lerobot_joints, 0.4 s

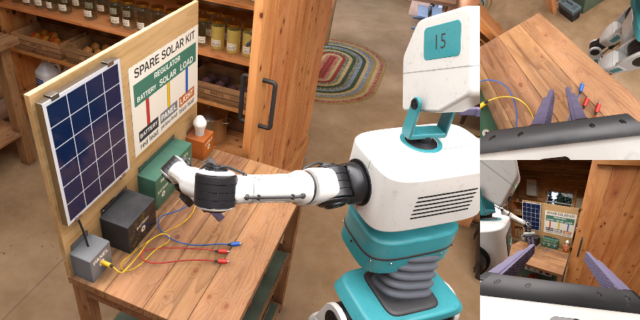R joints 1 51 66 127 -43 89 -16, 275 -281 441, 44 88 -15, 89 -45 0, 128. L joints 35 109 -63 104 -42 59 -94, 311 449 92, 15 -50 -85, -95 -32 2, 30. Torso joints 352. Base. Camera -689 736 1061, 76 -27 -59, -28 -96 7
{"right_j1.pos": 0.9, "right_j2.pos": 51.1, "right_j3.pos": 65.6, "right_j4.pos": 127.1, "right_j5.pos": -42.9, "right_j6.pos": 89.3, "right_j7.pos": -15.9, "right_grip.pos": 100, "left_j1.pos": 34.6, "left_j2.pos": 109.4, "left_j3.pos": -62.6, "left_j4.pos": 103.5, "left_j5.pos": -42.5, "left_j6.pos": 59.4, "left_j7.pos": -93.8, "left_grip.pos": 23, "t1.pos": 352.0, "forward.pos": 0.0, "left.pos": 0.0, "turn_left.pos": 0.0}

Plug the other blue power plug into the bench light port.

{"right_j1.pos": 0.9, "right_j2.pos": 51.1, "right_j3.pos": 65.7, "right_j4.pos": 127.1, "right_j5.pos": -43.0, "right_j6.pos": 89.3, "right_j7.pos": -15.9, "right_grip.pos": 100, "left_j1.pos": 34.6, "left_j2.pos": 107.4, "left_j3.pos": -64.4, "left_j4.pos": 102.0, "left_j5.pos": -46.8, "left_j6.pos": 69.6, "left_j7.pos": -115.0, "left_grip.pos": 23, "t1.pos": 352.0, "forward.pos": 0.0, "left.pos": 0.0, "turn_left.pos": 0.0}
